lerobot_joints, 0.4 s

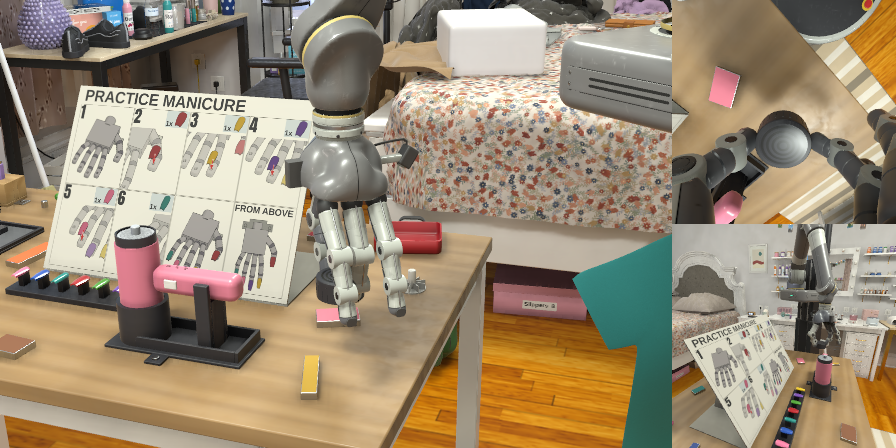R joints -58 44 14 117 -32 26 -85, 222 437 116, 0 0 -100, -98 17 0, 53, tips 0 -40 176, 30 95 176, 0 37 178, -30 95 176. Torso joints 883. Base. Camera -633 968 558, 80 -49 -35, -53 -85 -2
{"j1.pos": -57.6, "j2.pos": 43.5, "j3.pos": 13.8, "j4.pos": 116.9, "j5.pos": -32.0, "j6.pos": 25.8, "j7.pos": -85.0, "grip.pos": 35, "thumb_x.pos": 0.0, "thumb_y.pos": -39.7, "thumb_z.pos": 175.8, "index_x.pos": 30.3, "index_y.pos": 94.5, "index_z.pos": 176.0, "middle_x.pos": 0.0, "middle_y.pos": 36.5, "middle_z.pos": 177.9, "ring_x.pos": -30.3, "ring_y.pos": 95.1, "ring_z.pos": 175.9, "t1.pos": 883.1, "forward.pos": 0.0, "left.pos": 0.0, "turn_left.pos": 0.0}

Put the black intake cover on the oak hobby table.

{"j1.pos": -64.3, "j2.pos": 50.1, "j3.pos": 7.8, "j4.pos": 118.8, "j5.pos": -32.2, "j6.pos": 14.6, "j7.pos": -75.1, "grip.pos": 25, "thumb_x.pos": 0.0, "thumb_y.pos": -29.7, "thumb_z.pos": 173.8, "index_x.pos": 30.3, "index_y.pos": 94.6, "index_z.pos": 176.0, "middle_x.pos": 0.0, "middle_y.pos": 19.9, "middle_z.pos": 173.9, "ring_x.pos": -30.3, "ring_y.pos": 95.0, "ring_z.pos": 176.1, "t1.pos": 883.2, "forward.pos": 0.0, "left.pos": 0.0, "turn_left.pos": 0.0}
